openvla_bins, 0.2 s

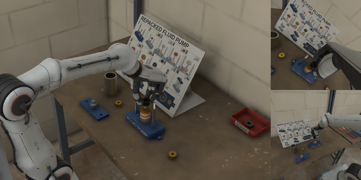R 39 34 1557, 0 80 61, 75 -40 53, 26, tips 22 41 176, 33 87 178, 8 89 178, -15 61 80, -31 60 72. Base. Camera 1104, 0 -80 -60

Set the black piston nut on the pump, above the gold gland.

128 129 130 128 128 128 21 128 128 128 128 128 128 128 128 128 128 128 128 128 128 128 128 128 128
